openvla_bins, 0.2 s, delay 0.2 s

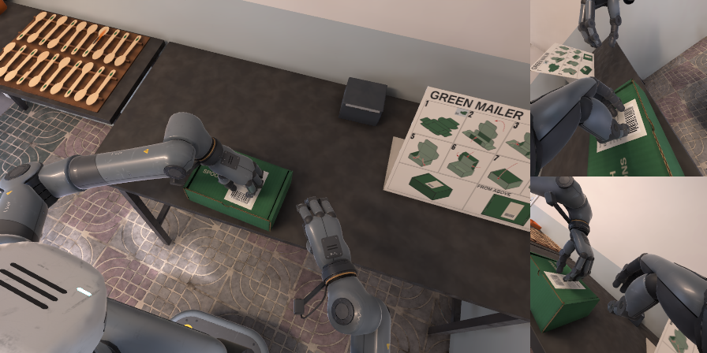R 89 91 759, -17 -26 95, -16 -94 -29, 25, tips 16 26 124, 25 68 124, 6 68 124, -14 68 121. L -60 31 867, 5 43 90, -97 -19 14, 24, tips 17 -27 124, 25 -67 125, 6 -67 125, -14 -68 121. Base. Camera 1659, 0 -47 -88

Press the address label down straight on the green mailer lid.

128 128 128 128 128 128 69 128 128 128 128 128 128 128 128 128 128 128 128 129 129 130 128 128 128 64 128 128 128 128 128 128 128 128 128 128 128 128 128 128 128
